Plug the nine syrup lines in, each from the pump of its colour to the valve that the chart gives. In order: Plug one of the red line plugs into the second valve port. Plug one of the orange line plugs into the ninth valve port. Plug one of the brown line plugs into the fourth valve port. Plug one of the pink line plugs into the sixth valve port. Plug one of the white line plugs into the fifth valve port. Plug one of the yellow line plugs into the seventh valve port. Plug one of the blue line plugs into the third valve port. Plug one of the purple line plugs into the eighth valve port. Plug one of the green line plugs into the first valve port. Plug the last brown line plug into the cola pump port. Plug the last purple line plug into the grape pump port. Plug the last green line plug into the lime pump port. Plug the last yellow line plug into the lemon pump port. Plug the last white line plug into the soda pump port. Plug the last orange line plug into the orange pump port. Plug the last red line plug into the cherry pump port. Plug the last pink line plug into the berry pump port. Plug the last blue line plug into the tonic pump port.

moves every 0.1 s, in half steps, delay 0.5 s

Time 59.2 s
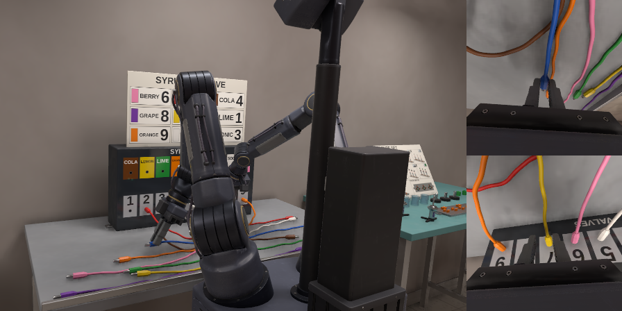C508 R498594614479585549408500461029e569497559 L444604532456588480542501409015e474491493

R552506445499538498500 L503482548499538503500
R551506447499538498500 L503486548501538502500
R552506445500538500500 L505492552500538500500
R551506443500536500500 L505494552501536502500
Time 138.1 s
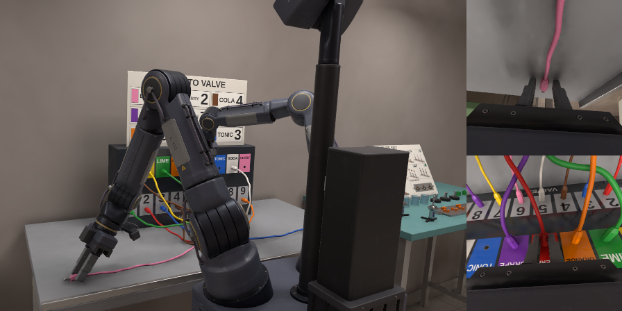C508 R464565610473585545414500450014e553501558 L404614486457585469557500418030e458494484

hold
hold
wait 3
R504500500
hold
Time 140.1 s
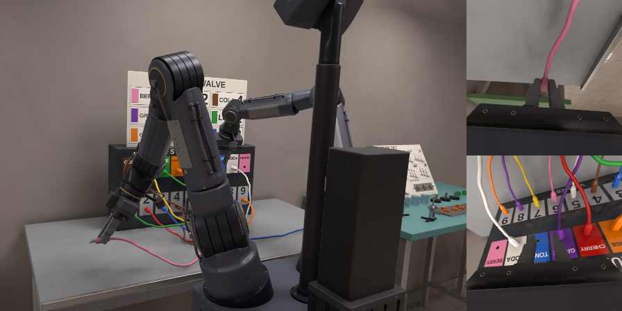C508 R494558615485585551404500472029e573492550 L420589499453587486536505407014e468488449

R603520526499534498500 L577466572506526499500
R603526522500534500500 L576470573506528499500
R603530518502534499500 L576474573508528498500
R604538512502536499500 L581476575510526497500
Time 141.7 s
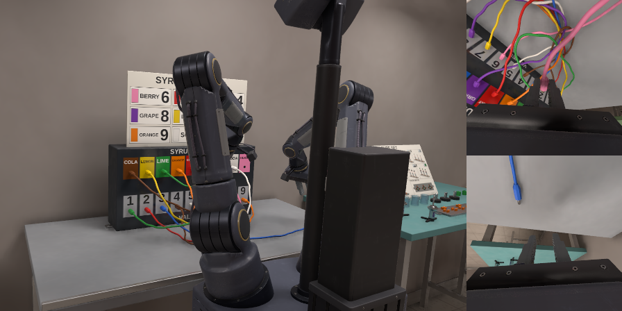C508 R579590627537585538428500569029e587493551 L486563566468586539459524412014e479485476

R505506493 L557498590510528497500
L549500592508526498500
L545502596508526498500
L537506594508526498500
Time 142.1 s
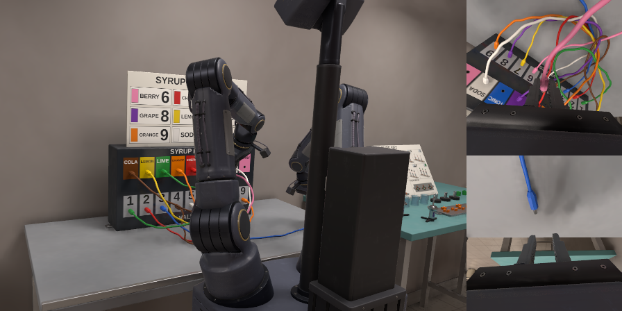C508 R587601623541585533438500579029e586494555 L501561585478584549442529424014e485488490

L529508587508524498500
L518508576508518498500
L511510567505512497500
L504508550
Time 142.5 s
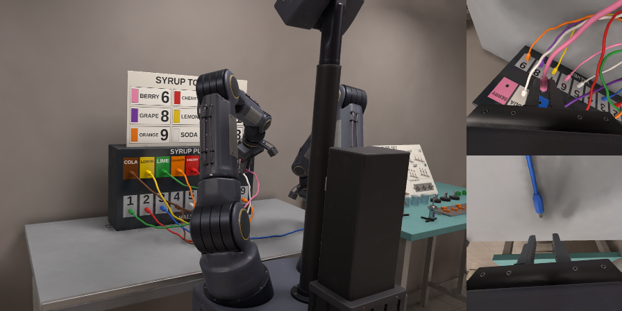C508 R588603622541585533438500578029e586494555 L513561606489582556429534438014e488495506

L499508537
L498504522
hold
hold
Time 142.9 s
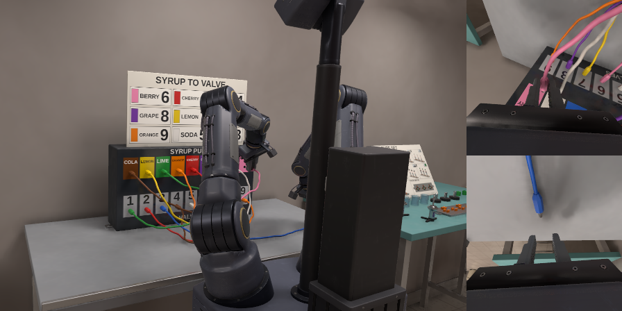C508 R588603622541585533438500578029e586494555 L519563625500579561421537452014e489506519

hold
hold
hold
R496498497 L498498496
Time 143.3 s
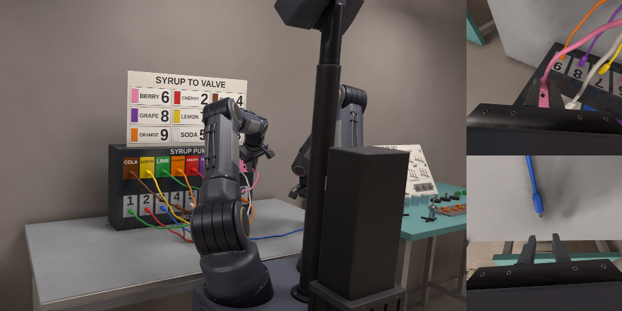C508 R588603622541585533438500578029e586494555 L519565633501579561420538453014e491510524

hold
hold
L498498496
hold
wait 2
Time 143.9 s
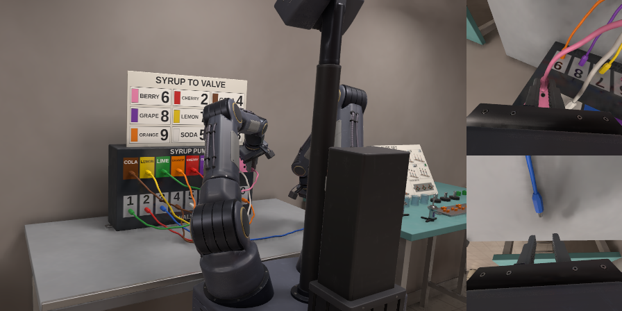C508 R588603622541585533438500578029e586494555 L519565633501579561420538453014e491510524

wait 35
L496496502
L492494506
L490496510
L491498509
L492498511
L493498508
L495498503
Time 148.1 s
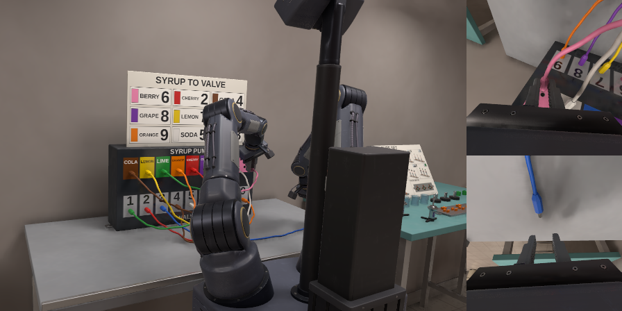C508 R588603622541585533438500578029e586494555 L518565633501579561420538453014e490511524

hold
hold
R488508486502498499500 L493498508
R475516475502496499500 L488498516
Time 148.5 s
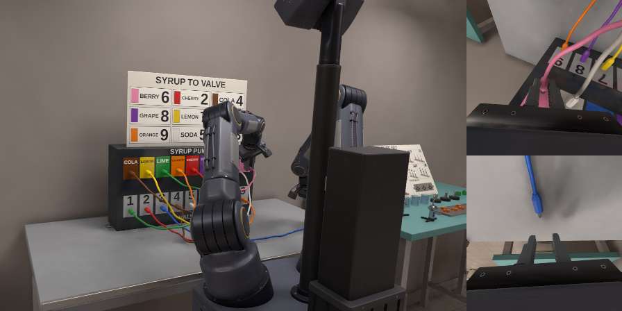C508 R588603622541585533438500578029e586494555 L517564636501579561420538453014e490513526

R470524470500494500500 L485498519
R471528472500494500500 L485498519
R477532478500496500500 L485500519
R483530484
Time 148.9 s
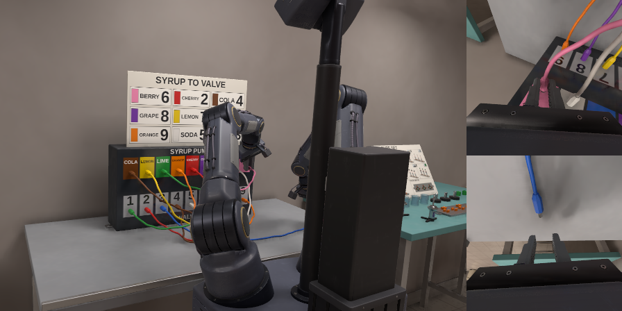C508 R587603621541585533437500578029e585494555 L516564637501579561420538453014e490514527

R491524491 L495498503
R495518496e497508515 L500498496
R498508496e503506510 L502498495
hold
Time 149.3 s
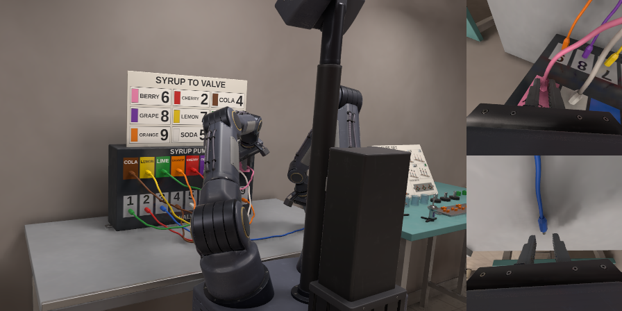C508 R581610615540585535434500576029e581495557 L515564639502580560420537453014e490517529

R500498496
hold
hold
hold
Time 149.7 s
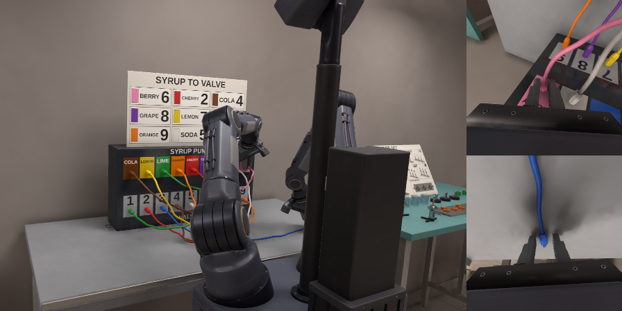C508 R580614614540585535434500576029e579497560 L515564639501579561420538453014e490515528

R499496498500500500471 L500498496500500500515
hold
hold
hold
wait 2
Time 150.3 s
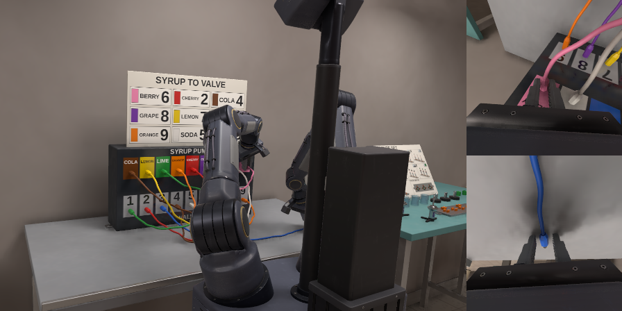C508 R580614614540585535434500575029e579497560 L515564639501579562420538453014e490515528

R496486500500498500500 L495492487
R488464507500492500500 L487478471
R480440513500484500500 L471470450501498502500
R473422517500474500500 L454472432498494501500
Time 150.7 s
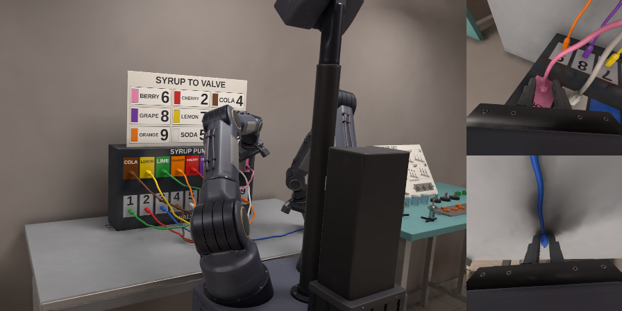C508 R580614614540585535434500575014e580497559 L515564639501579561420538453029e490515528

R465414519500468500500 L441480420495490503500
R459408520502464499500 L430488417493484504500
R453404518502462499500 L424494414493480504500
R449406516500462500500 L423496412493478504500
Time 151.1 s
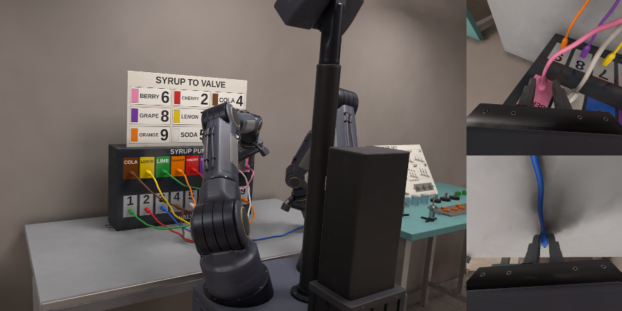C508 R579611615539585536432500574014e581496557 L514563636501579561420538453029e489512525

R441408513500460500500 L421498413491478505500e472468436
R434412508500460500500 L422502415491480505500
R428420502500462500500 L421504417491480505500
R419428498500462500500 L421504416491478505500
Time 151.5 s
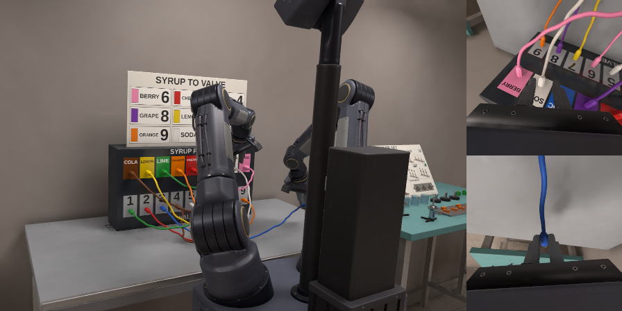C508 R570590620528585545415500553014e592490544 L500558618493581559424534444029e481497507

R411442491500462500500 L421506417491480505510
R404458481500462500500 L422506419494480506500
R397472474501462502500 L421508417494478506527
R398486471501464502500 L424508418491480505500
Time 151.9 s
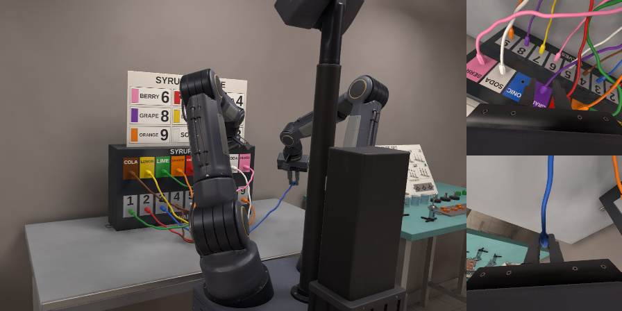C508 R557570623514585551403500526014e596488538 L484558599482583552433529432029e475491492

R395494474500462500500 L424508418491480505531
R394502480500462500500 L424508418493480504500
R398510487501464502500 L421508417493480504520
R405516497501466502500 L422510415491478505500
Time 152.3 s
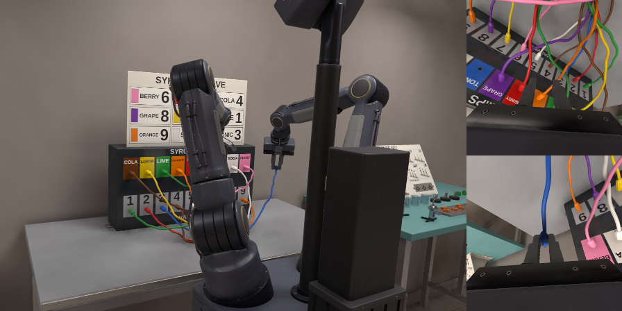C508 R537559620499585553400500497014e594488539 L467560581471585545444523420035e472487479

R416520504500470500500 L423510416491478505520
R436522512500476500500 L427510419494480506500
R453520514501484502500 L423512416492480506506
R468516513501494502500 L427514419491480505500
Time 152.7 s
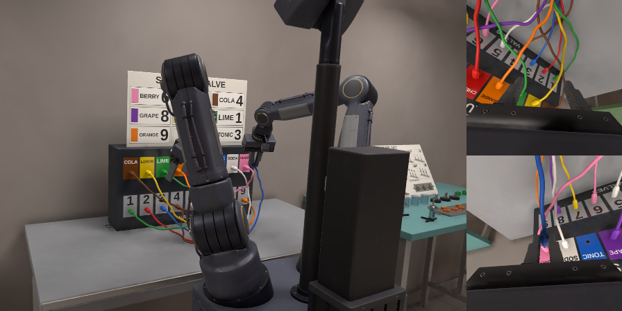C508 R514558615484585551405500470014e586489545 L450562563463586535456517412080e469487467

R482510509 L427514419493480504500
R493504504 L429514418494480506500
L430516417492480506500
L435518426493480504500
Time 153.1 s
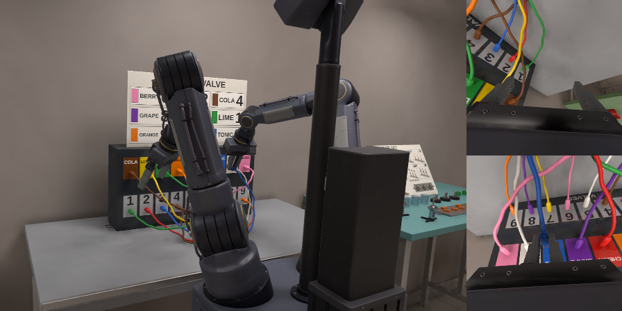C508 R496563616474585546413501450014e577493552 L433565544455586524470511405110e468487456

L444518437495484503500
L456516449496488505500
L468514458496492502500
L476512468
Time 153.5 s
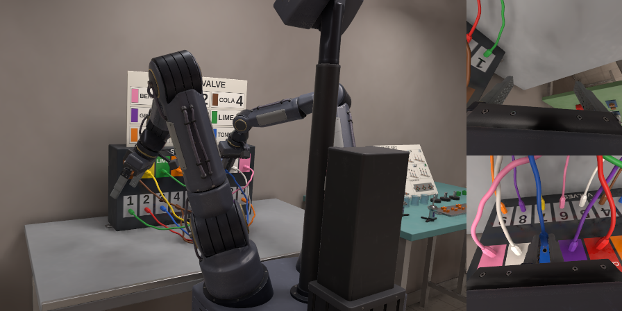C508 R493565618473585546414500449014e574494554 L417568526450586512484504401110e468488450

L485508481
L495502491
L501500497
hold
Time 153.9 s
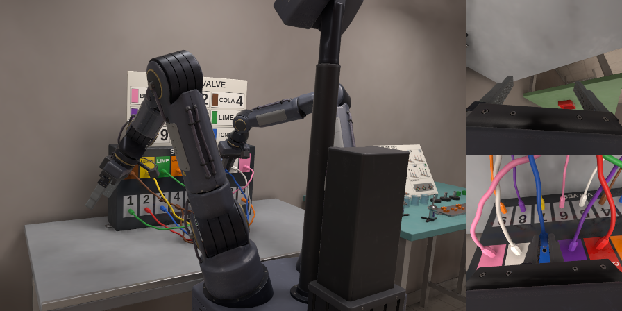C508 R493565618473585546414500449014e574494554 L405573513447585503495500400110e468488449

hold
hold
hold
R504498500 L505498502
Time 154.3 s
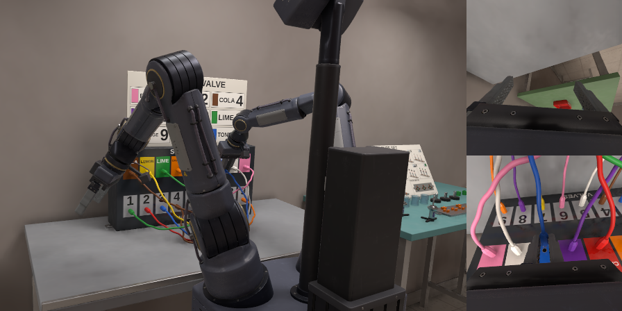C508 R493565618473585546414500449014e574494554 L402574510448585502496500400110e468488448

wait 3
R499496503
R496494509500498500500
R495496512
R495498512
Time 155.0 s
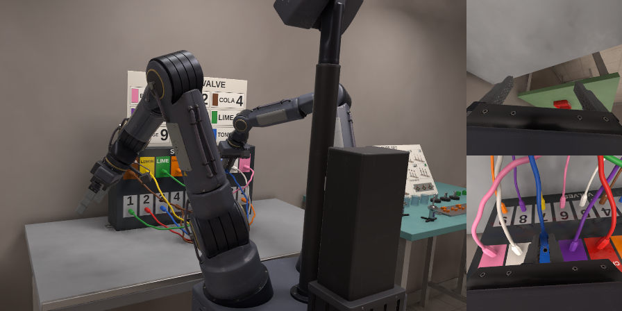C508 R493565618473585546414500449014e574494554 L403574510447585502496500400110e468488449

R495498512
R496498509
R498498505
R499500503
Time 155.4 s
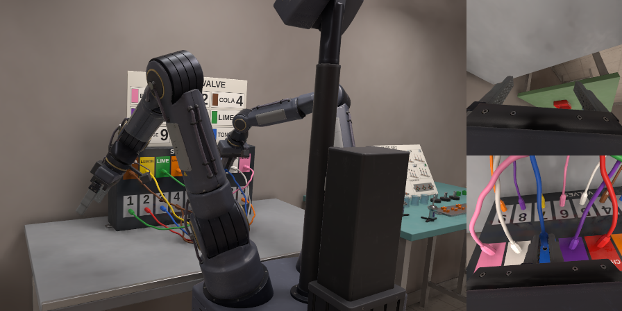C508 R492565620473585546414500449014e573494555 L403574510447585502496500400110e468488449

hold
hold
R496500509
R492500515
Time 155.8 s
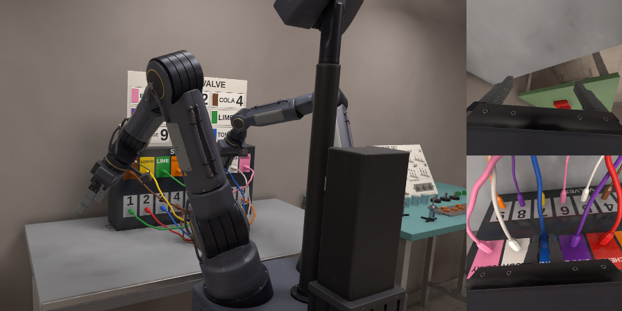C508 R491565622473585546414500449014e572495556 L403574510447585502496500400110e468488449

R489500522
R489500522
R490500519
hold
R498500505
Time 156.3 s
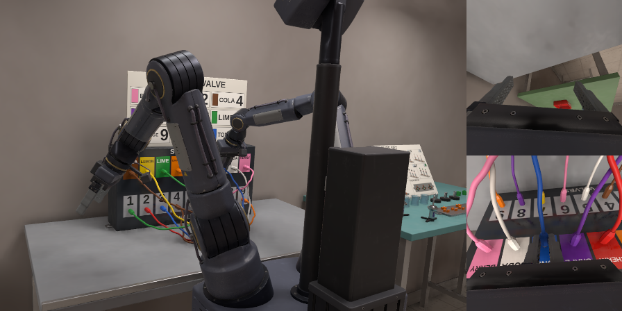C508 R490565623473585545414500449014e571496557 L403574510447585502496500400110e468488449

R503500496
R504500495
hold
hold
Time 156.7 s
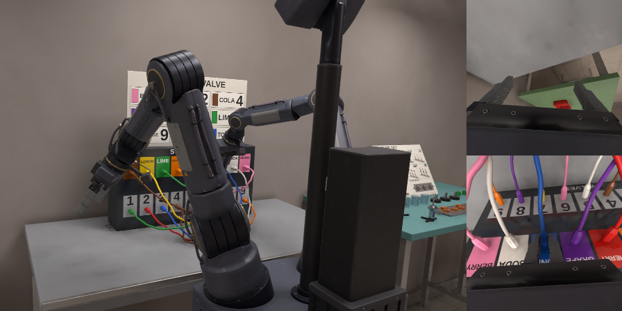C508 R489564624474586545414501449014e570497558 L403574510447585502496500400110e468488449

R503500496500500500515
hold
hold
hold
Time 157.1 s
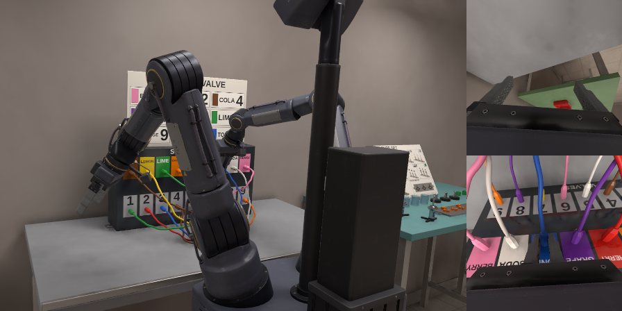C508 R489565624473585546414500449014e571496558 L403574510448585502496500400110e468488449

hold
hold
R503494496
R509480486
R515464474
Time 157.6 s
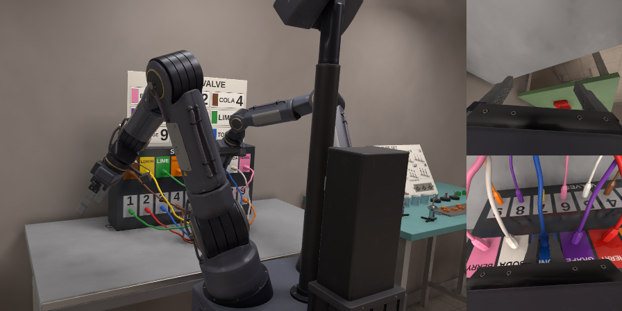C508 R490565624473585546414500449029e571496557 L403574510447585502496500400110e468488449

R525452457
R533448444500500500510
R540448431
R544452426497500499540
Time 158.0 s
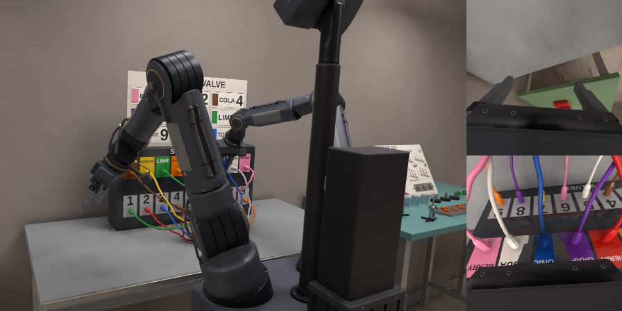C508 R490563623473585546414500449029e572495556 L403574510447585502496500400110e468488449

R544458429497500499540
R537466434500500500540
R531474444500500500540
R528478451499500498540
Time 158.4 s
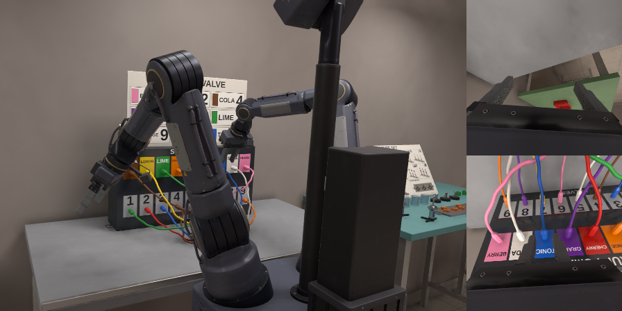C508 R497552612472584546414500448029e581490547 L403574510447585502496500400110e468488449

R523482463499500498537
R517488473
R509494484
R503498494
